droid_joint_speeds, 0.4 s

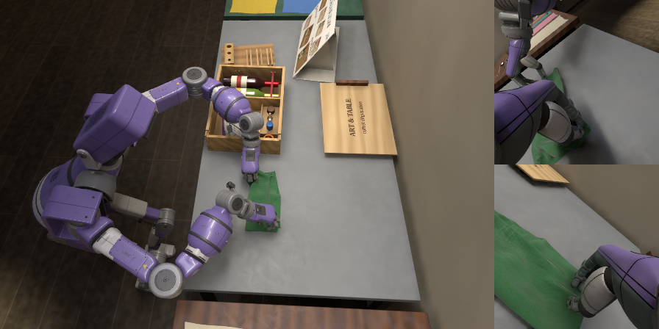R joints 110 32 -75 99 47 -76 56, 616 -60 15, 2 0 -100, 99 16 2, 15, tips 16 33 123, 20 63 125, 4 63 125, -12 59 122. L joints 122 47 -90 90 114 -65 -51, 540 131 16, 0 6 -100, -3 100 6, 0, tips 14 -42 124, 21 -54 125, 4 -53 125, -13 -50 122. Torso joints 291. Base. Camera 656 -617 1202, -9 56 -83, 99 9 -4

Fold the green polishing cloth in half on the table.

[0.00, 0.00, 0.00, -0.01, 0.00, 0.00, 0.00, 0.81, 0.000, 0.000, 0.000, 0.000, 0.000, 0.000, 0.000, 0.000, 0.000, 0.000, 0.000, 0.000, -0.02, 0.04, 0.03, -0.05, 0.03, -0.05, -0.09, 1.00, 0.000, 0.000, 0.000, 0.000, 0.000, 0.000, 0.000, 0.000, 0.000, 0.000, 0.003, 0.000, 0.000, 0.000, 0.000, 0.000]
